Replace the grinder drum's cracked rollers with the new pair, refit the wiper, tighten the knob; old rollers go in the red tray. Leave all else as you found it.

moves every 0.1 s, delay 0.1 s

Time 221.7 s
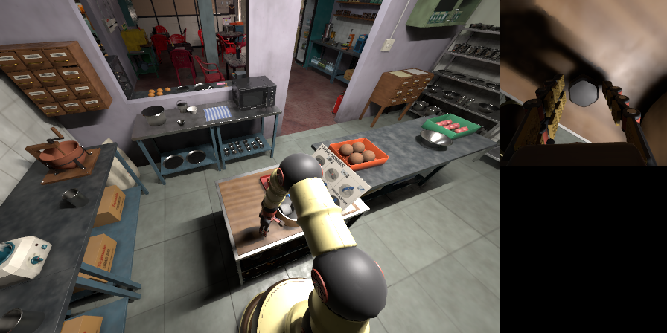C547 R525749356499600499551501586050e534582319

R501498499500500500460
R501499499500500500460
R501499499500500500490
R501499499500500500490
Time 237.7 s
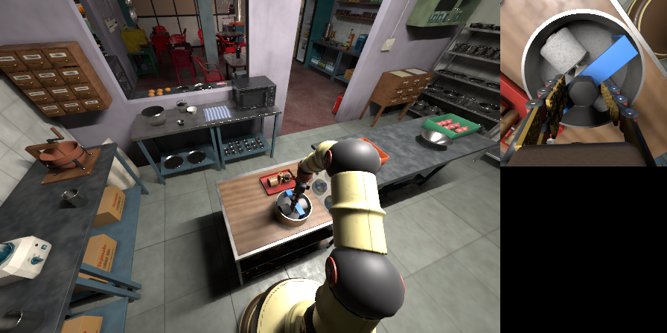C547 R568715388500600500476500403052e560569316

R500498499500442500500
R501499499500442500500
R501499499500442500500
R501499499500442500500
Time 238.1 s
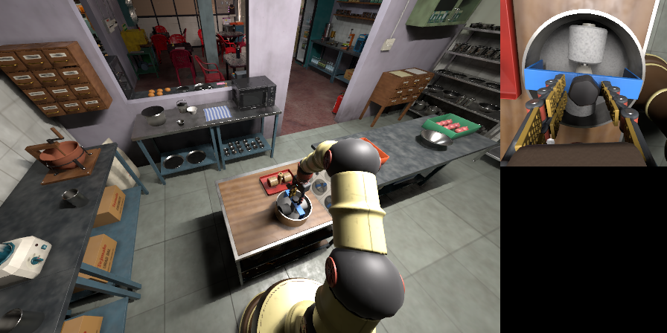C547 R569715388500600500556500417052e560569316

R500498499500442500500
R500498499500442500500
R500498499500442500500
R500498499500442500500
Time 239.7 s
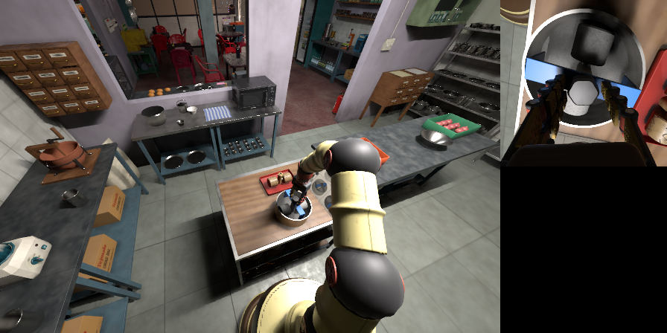C547 R569715388500600500428500569052e560569317

R500498499500489500500
hold
R500498498500500500460
R500499498500500500460
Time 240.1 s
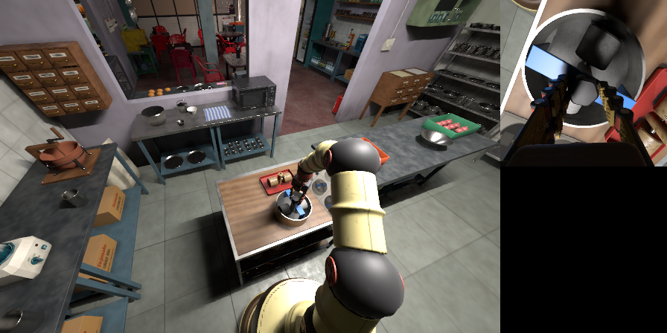C547 R569715388500600499421500561042e560569316

R500499499500500500490
R500499499500500500490
R500499499501501500490
hold
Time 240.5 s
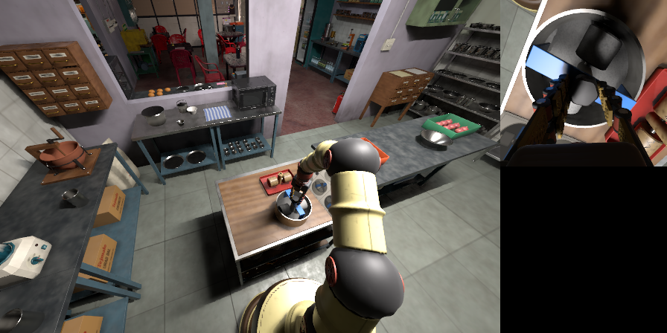C547 R568715388500600500421500561041e560569317

R500499499500500500500
hold
hold
R500499499500523501500
R500499499500546500500
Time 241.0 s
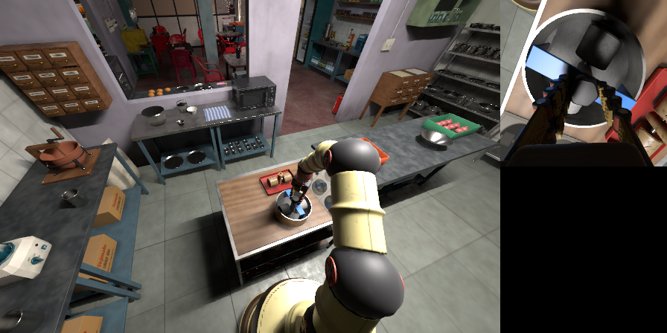C547 R569715388500600500423500564040e560569317

R500499499501558500500
R500499499501558500500
R500499499500558500500
R500499499501558500500
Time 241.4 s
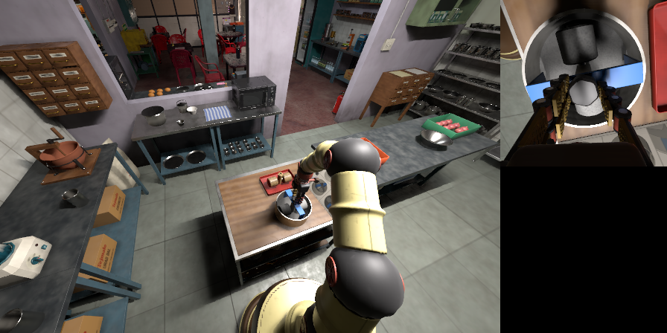C547 R569715388500600499493501600040e560569317

R500499499501558500500
R500499499500558500500
R500499499500558500500
R500499499501558500500
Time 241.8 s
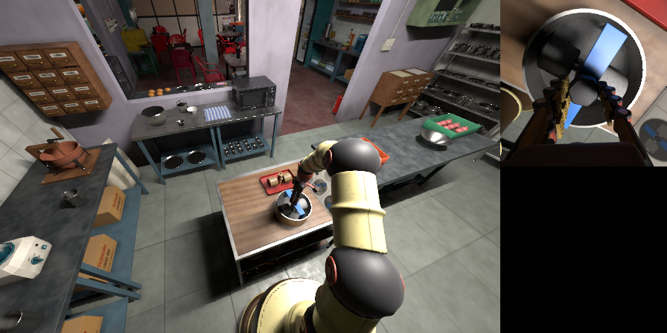C547 R569715388499600499569501572040e560569317

R500499499500558499500
R500499500500559499500
R500499500500559500500
R500499500501558499500
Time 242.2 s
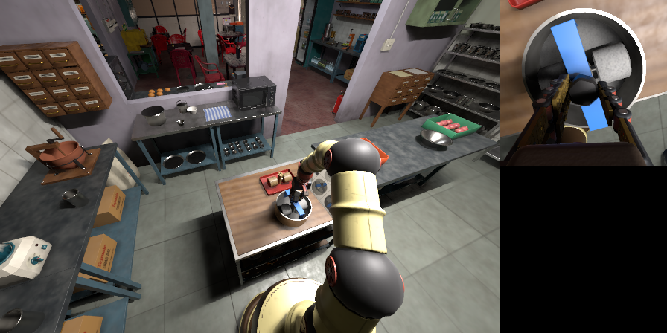C547 R568715388499600499600501496040e560569317

R500499500500558499500
R500499500500558499500
R501499499500558500500
R501499499500558500500
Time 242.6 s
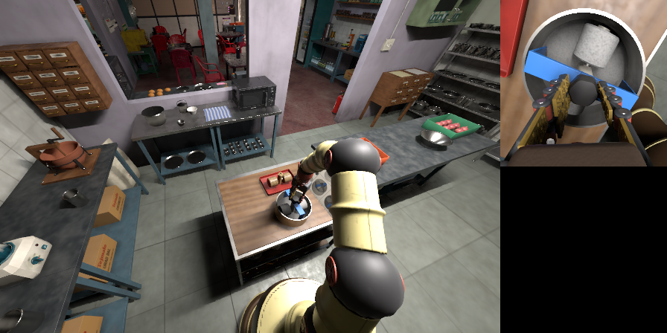C547 R568716388499600500564501424040e560569317

R501499499500558499500
R501499499500558499500
R501499499500558500500
R501499499500558500500
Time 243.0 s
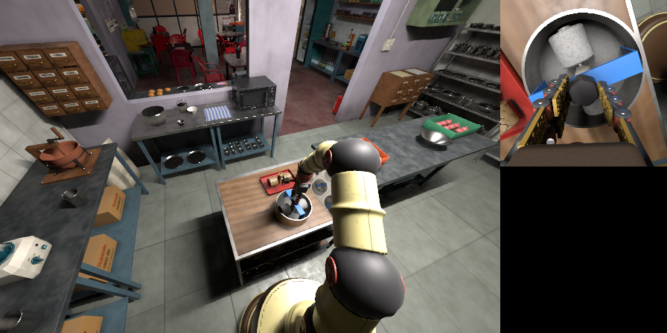C547 R569716388500600500487500401040e560569316

R501499499500558500500
R501499499500556500514
R501499499500547500511
R501499499500535500500
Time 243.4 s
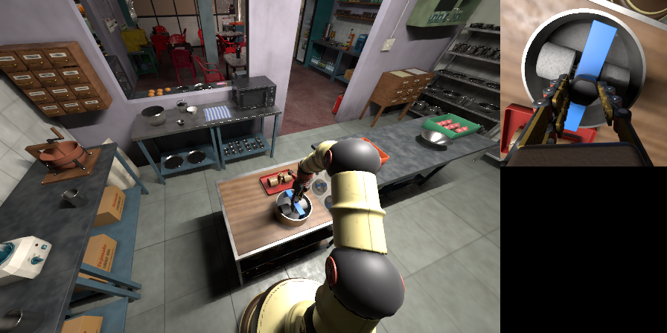C547 R569716388500600500419500441040e560569316

R501499499500520500500
R500498499
hold
R500498499500499500500
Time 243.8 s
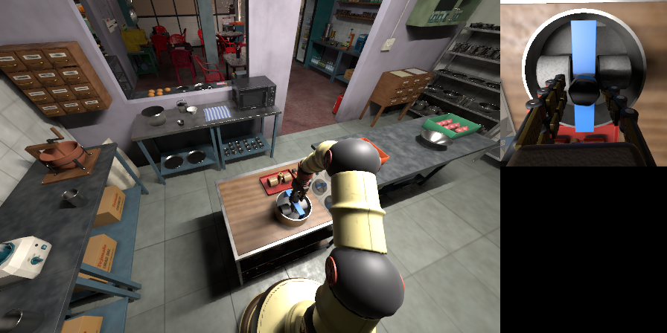C547 R568716388500600500407500463052e560569316

R500499498500494500500
R500499499500485500500
R500498499500468500500
R500498499500453500500
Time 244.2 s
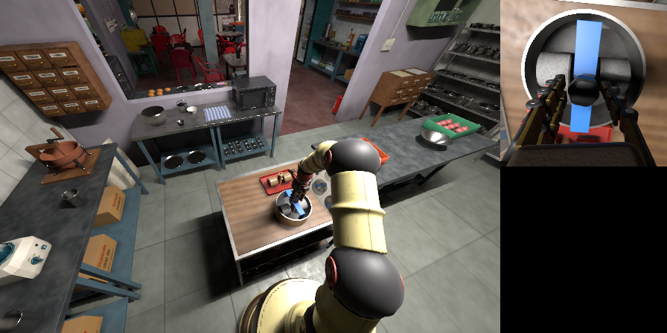C547 R568716388500600500418500443052e560569317

R500498499500446500500
R500498499500444500500
R500498499500444500500
R500499499500444500500
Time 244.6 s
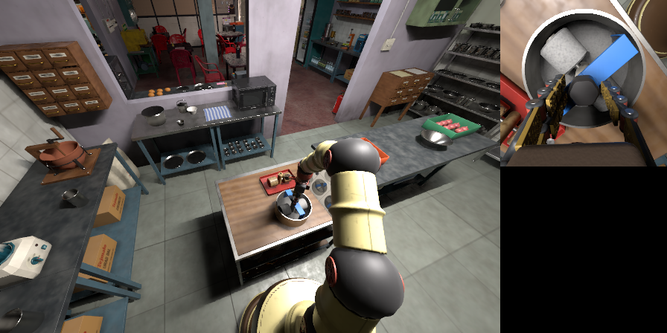C547 R568716388500600500474500404052e560569316

R501499499500444501500
R501498499500444501500
R501498499500444500500
R500498498500444500500
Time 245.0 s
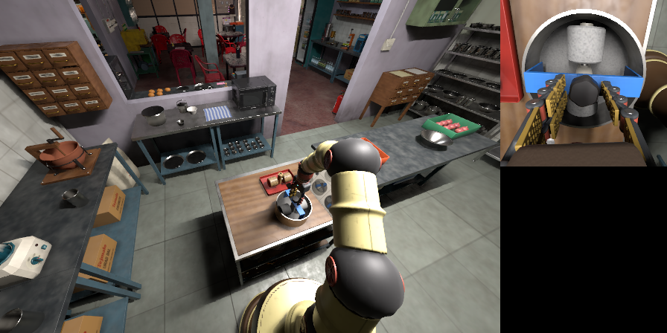C547 R569716388499600500560500420052e560569316

R500499498500444500500
R500498499500444500500
R500498499500444500500
R500498499500444500500
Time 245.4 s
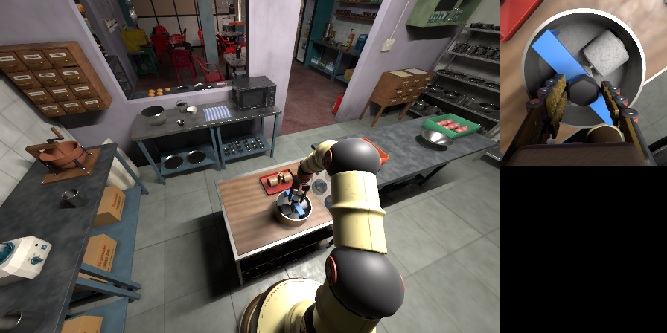C547 R569716388499600500598500478052e560569316

R500499499500444500500
R500499499500443500500
R500499499500443500500
R500498499500444500500
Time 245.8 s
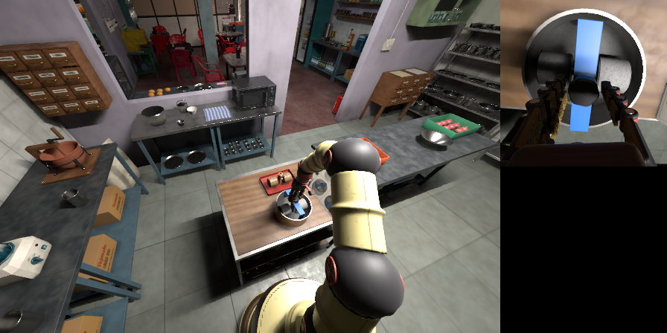C547 R568716388500600499583501556052e560569317

R500498499500444500500
R501498499501444500500
R501499499500444500500
R500498499500444500500
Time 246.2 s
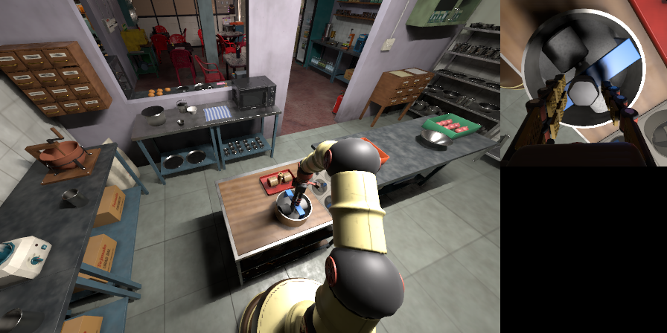C547 R569716388500600500507500600052e560569317

R500498499500444500500
R500498499500444501500
R500499499500444500500
R500498499500447500460
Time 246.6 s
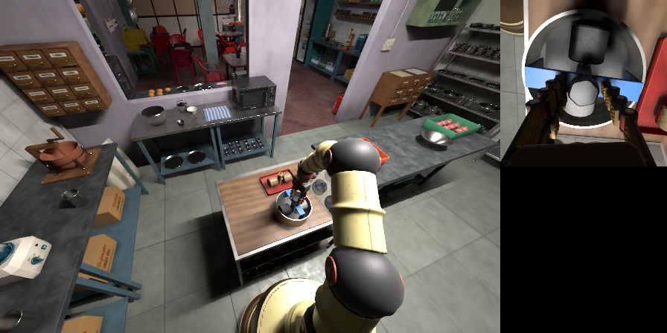C547 R569716388499600500441500580052e560569317

R500498499500460500460
R500498499500476500460
R500499499500489500500
hold
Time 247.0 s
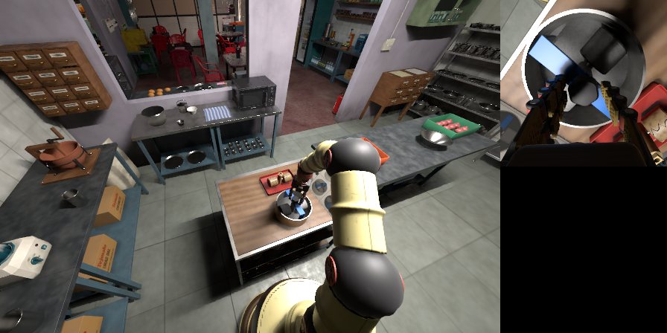C547 R568716388500600500409500541046e560569317

R500498499500500500460
R500498499500501500490
R500498499501500500490
R500498499501500501490
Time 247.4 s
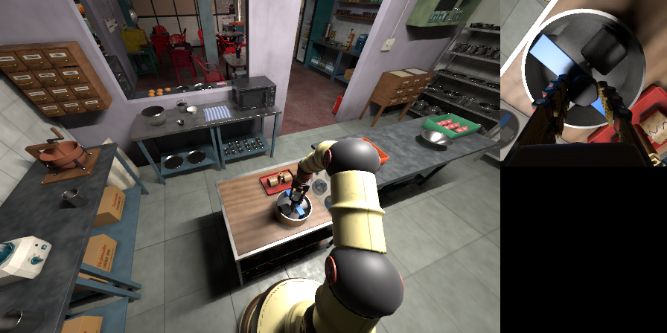C547 R568716388500600500409500541041e560569317

hold
hold
R500498499500523500500
R500498499500547500500
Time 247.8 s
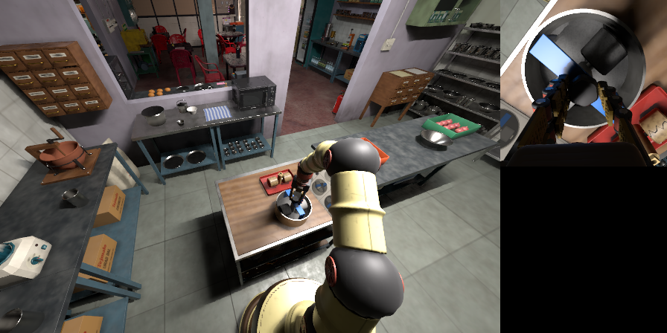C547 R568716388500600500410500543041e560569317

R500498499501558500500
R500498499501558500500
R500498499500558500500
R500498499500558501500
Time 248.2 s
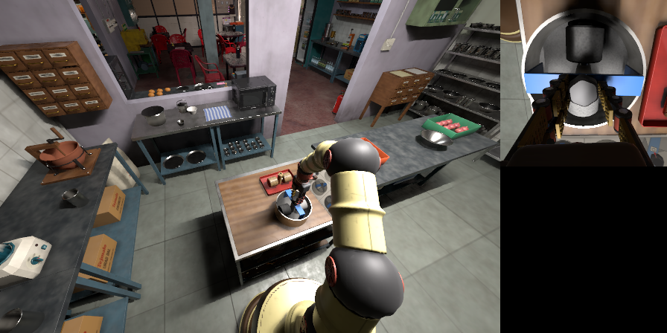C547 R568716388500600500470500595041e560569317

R500498499501558500500
R500498499501558500500
R500498499501558500500
R500498499501558500500
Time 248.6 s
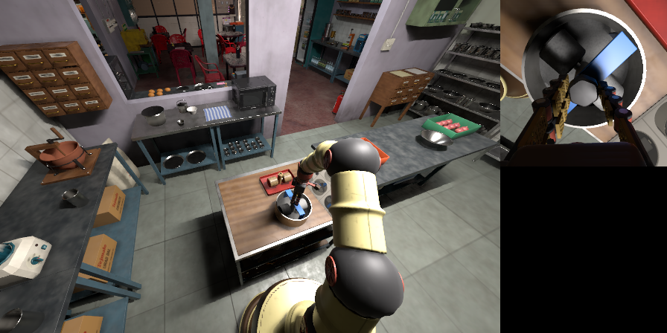C547 R568716388500600499550501587041e560569317

R500498499501558500500
R500498499500558500500
R500498499500558500500
R500498499500558499500
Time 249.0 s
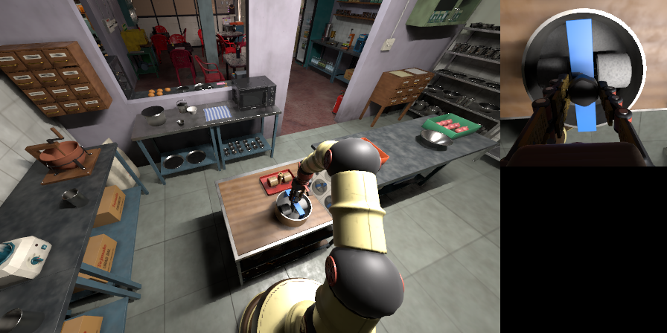C547 R568716388499600499598501521041e560569317

R500498499500558499500
R500498499500559499500
R500498499500558499500
R500498499500558499500
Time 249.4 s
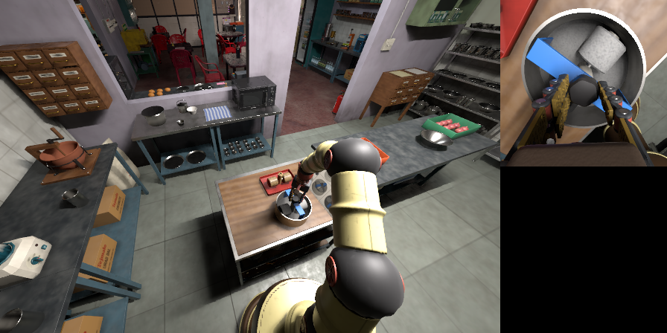C547 R568716388499600500581501441041e560569317

R500498499500558499500
R501498499500558500500
R501498499500558500500
R501498499500558500500
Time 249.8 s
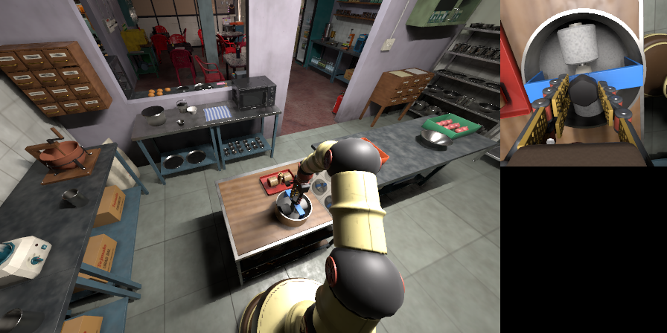C547 R569716388499600500511500401041e560569316

R501498499500558500500
R501498499500557500515
R501498499500548500510
R501498499500535500500
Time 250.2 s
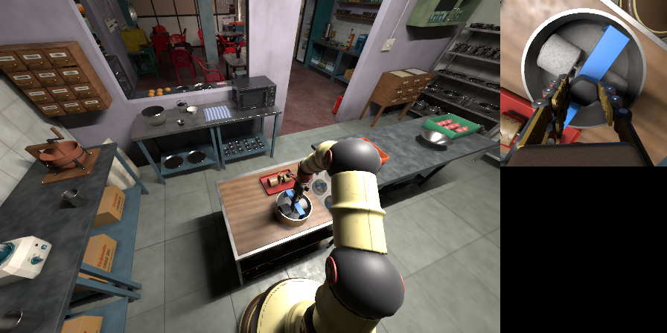C547 R569716388500600500435500424041e560569316

R501498499500519500500
R500498499500507500500
hold
R500499499500499500500
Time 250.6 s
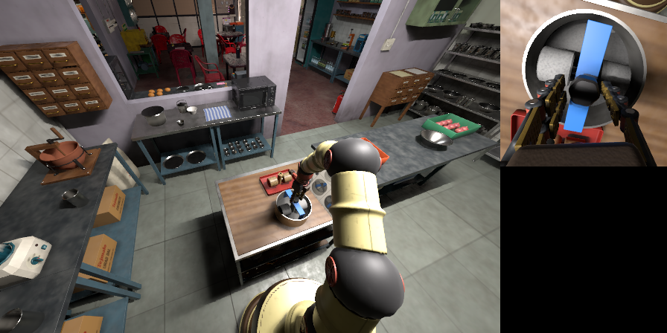C547 R569716388500600500419500442051e560569316

R500499499500494500500
R500499499500485500500
R500498499500468500500
R500498499500452500500
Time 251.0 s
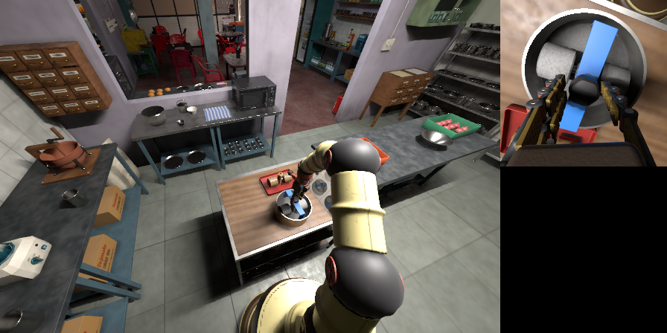C547 R569716388500600500428500430051e560569317

R500498499500444500500
R500499498500442500500
R500499498500442500500
R500498499500442500500
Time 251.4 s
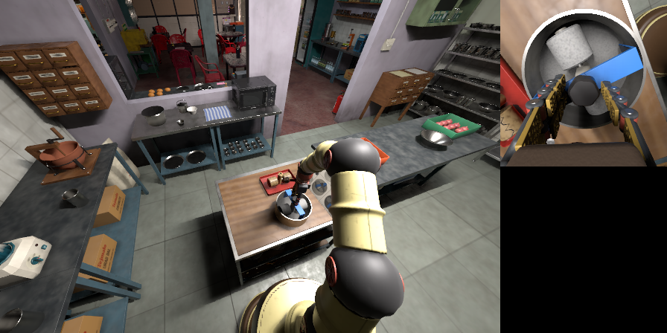C547 R568716388500600500510500401051e560569316

R501498499500442500500
R501498499500442500500
R500499499500442500500
R500498499500442500500
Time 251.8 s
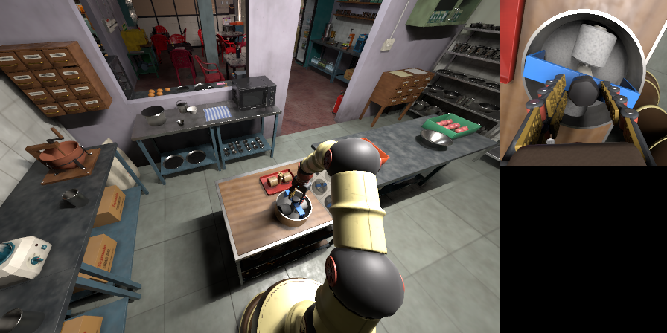C547 R569716388500600500581501441051e560569316

R500498499500442500500
R500498499500442500500
R500499499500442500500
R500499499500442500500
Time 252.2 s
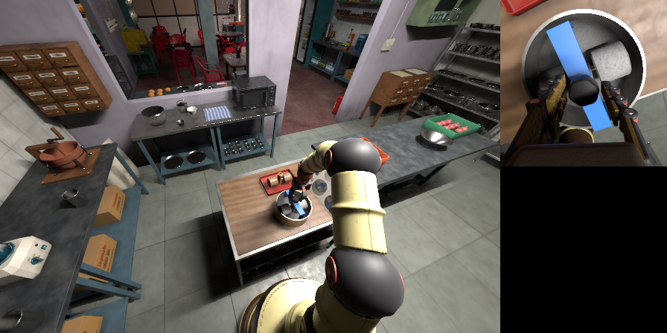C547 R568716388499600500599501510051e560569317

R501499499500442500500
R501498499500442500500
R500498499500442500500
R500498499500442500500
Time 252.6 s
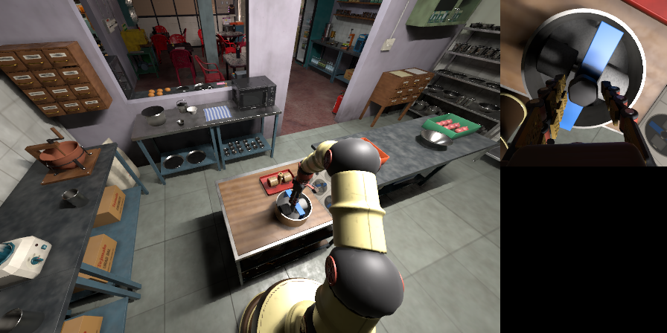C547 R569716388499600500559501581051e560569317

R500499499501442500500
R500499499501442500500
R500498498500442500500
R500498499500442500500
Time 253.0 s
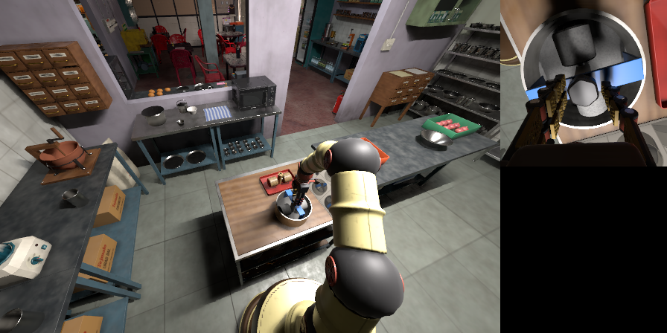C547 R569716388500600500480500598051e560569317

R500498499500442500500
R500499499500445500460
R500498499500459500460
R500498499500475500460
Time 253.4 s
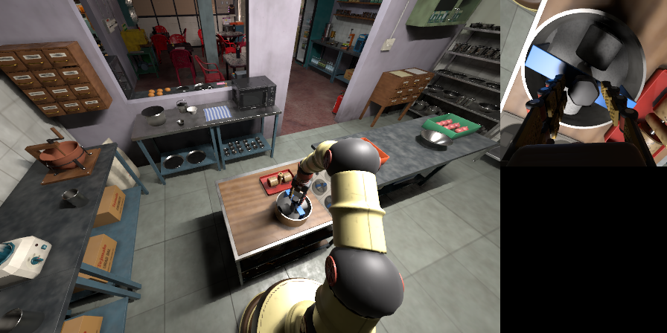C547 R569716388500600500416500554051e560569317

R500498499500489500500
hold
R500499499500500500460
R500498499501500500490
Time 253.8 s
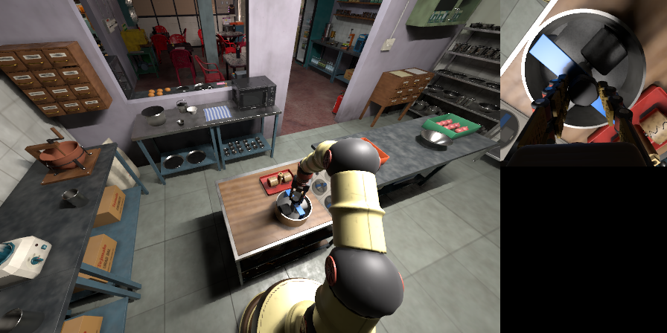C547 R568716388500600499409500541042e560569317

R500498499501500500490
R500499499500500500490
hold
hold
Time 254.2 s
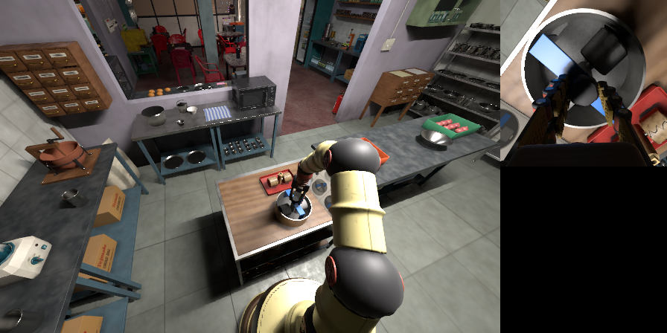C547 R568716388500600500409500541041e560569317

R500499499500523500500
R500499499500546500500
R500499499500557500500
R500499499500557500500
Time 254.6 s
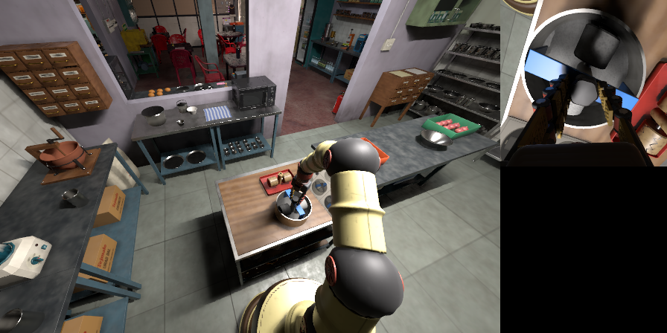C547 R568716388500600500433500574041e560569317

R500499499500557500500
R500499499500557500500
R500499499500557500500
R500499499500557500500
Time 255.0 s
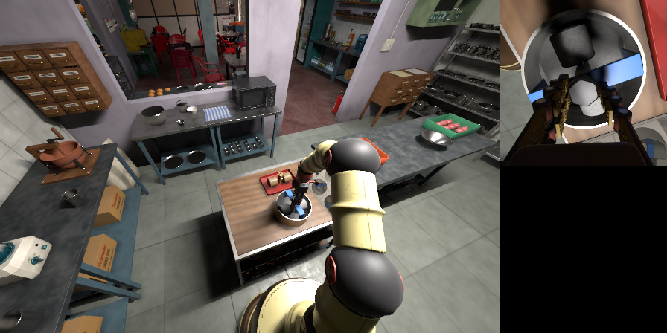C547 R568716388500600500509500600041e560569317

R500499499500557500500
R500499499500557500500
R500499499500557500500
R500499499500557500500
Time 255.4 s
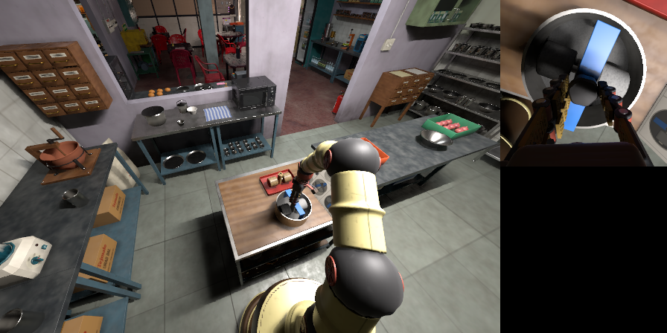C547 R569716388499600500579501562041e560569317

R500499499500557500500
R500499499500557500500
R500499499500557500500
R500499499500557500500
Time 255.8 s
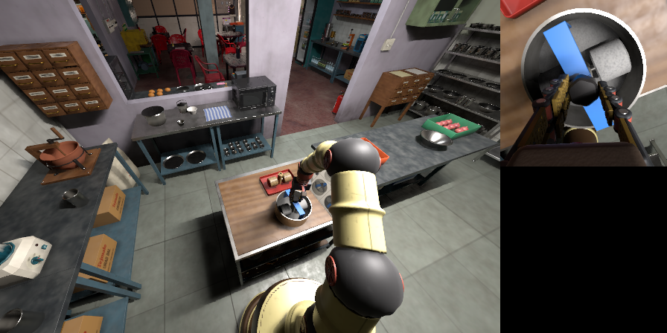C547 R569716388499600500597501475041e560569317

R500499499500557500500
R500499499500557499500
R500499499500557499500
R501499500500557500500
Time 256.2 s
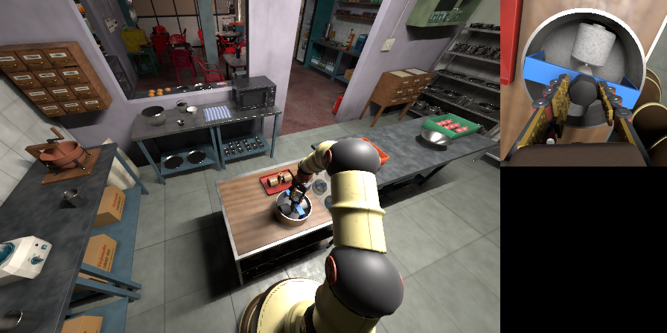C547 R568716388500600500556500417041e560569317

R501498499500557500500
R501498499500556500500
R501498499500548499500
R501498499500539499500
